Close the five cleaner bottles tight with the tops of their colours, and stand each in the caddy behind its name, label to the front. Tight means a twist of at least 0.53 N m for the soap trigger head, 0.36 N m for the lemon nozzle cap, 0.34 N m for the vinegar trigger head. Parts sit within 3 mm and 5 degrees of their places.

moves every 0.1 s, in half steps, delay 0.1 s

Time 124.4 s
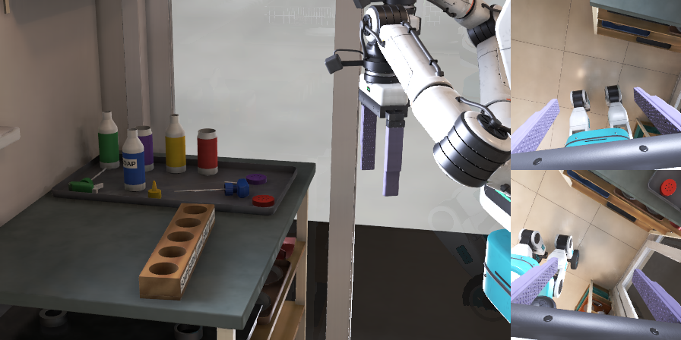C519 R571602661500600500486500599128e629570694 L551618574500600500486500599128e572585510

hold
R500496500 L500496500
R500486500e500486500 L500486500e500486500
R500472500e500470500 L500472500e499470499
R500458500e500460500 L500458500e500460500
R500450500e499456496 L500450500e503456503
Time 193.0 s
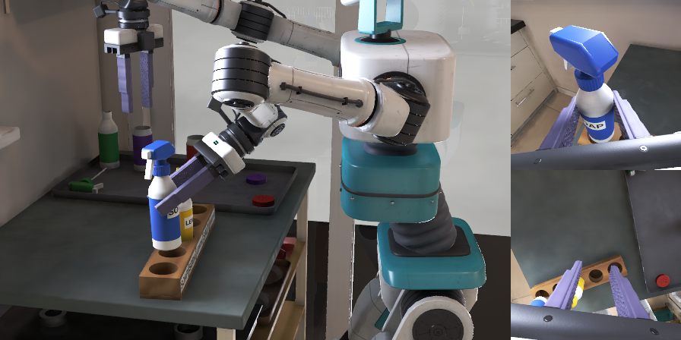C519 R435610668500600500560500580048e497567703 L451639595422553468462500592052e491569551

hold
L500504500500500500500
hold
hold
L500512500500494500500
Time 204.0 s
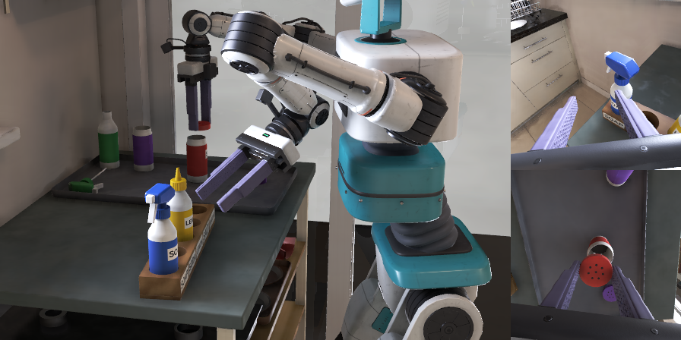C519 R461643754501600499544500590054e532589773 L477634592430553452443499582065e497558568

R497512500501500501500
R499504499
hold
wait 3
R501500499
hold
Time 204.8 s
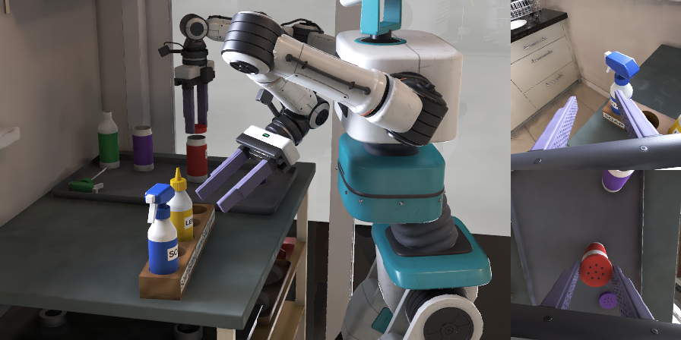C519 R460645754500600500544500590054e532589773 L477634592430553452443499582065e497557568

R501500499
hold
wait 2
R500504500
R499510499
R499512499
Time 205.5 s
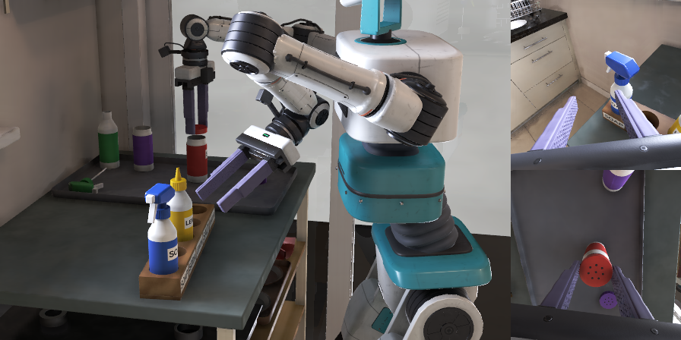C519 R460646754500600500544500590054e532589773 L477634592430553452443499582065e497557568

R500512500
R500510500
R500510500
R500510500
R500512500
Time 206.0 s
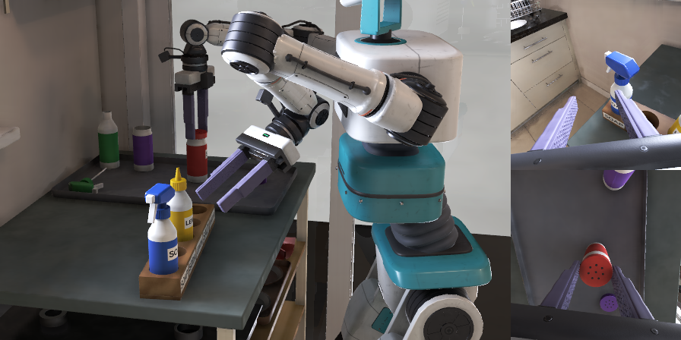C519 R460649754500600500544500590054e532590773 L477634592430553452443499582065e497557568

R500512500
R500514500
R500500500500500500500
R499492501500500500500
R500494500
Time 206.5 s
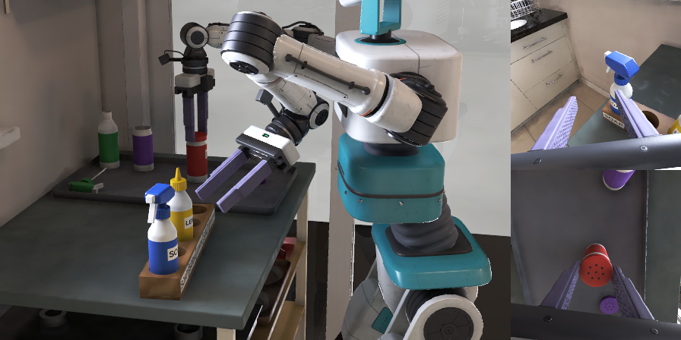C519 R460650754499600500544500590054e533590773 L477634592430553452443499582065e497557568

hold
hold
hold
R501500499499500499500
R501502499
R500506500
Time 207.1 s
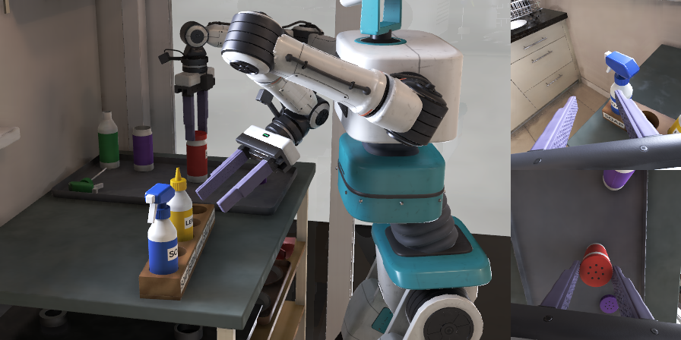C519 R460650754500600500544500590054e532591773 L477634592430553452443499582065e497557568

R500508500
R500506500
R500506500
R500508500
R500508500
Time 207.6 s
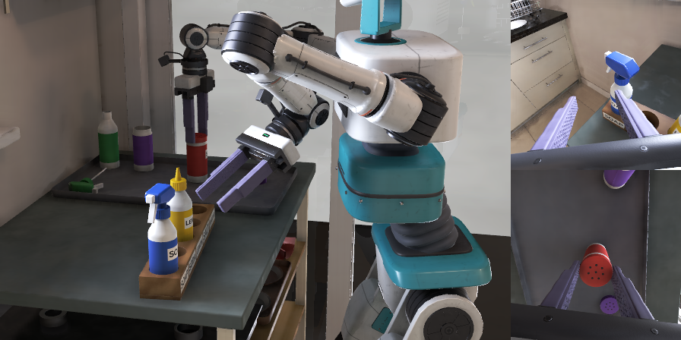C519 R460652754500600500544500590054e532591773 L477634592430553452443499582065e497557568

R500510500
hold
R501508501
hold
hold
R501508499
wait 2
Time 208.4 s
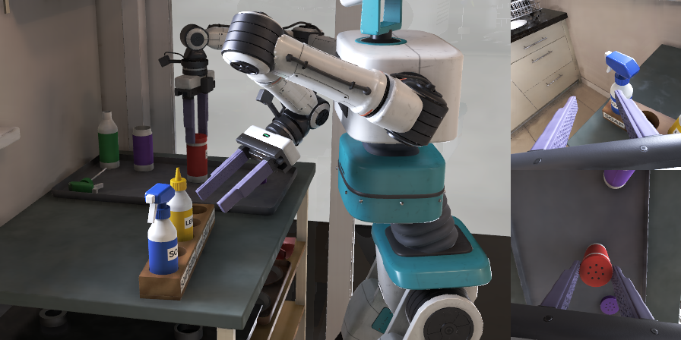C519 R460652754500600500544500590054e532591773 L477634592430553452443499582065e497557568

R499508499
R497508500
hold
R500508503
hold
hold
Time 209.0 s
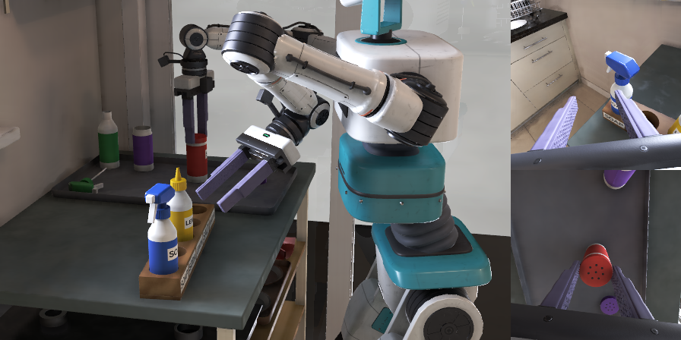C519 R460652754500600500544500590054e532591773 L477634592430553452443499582065e497557568

R503510503
R504508504
hold
R504510502
R504510499
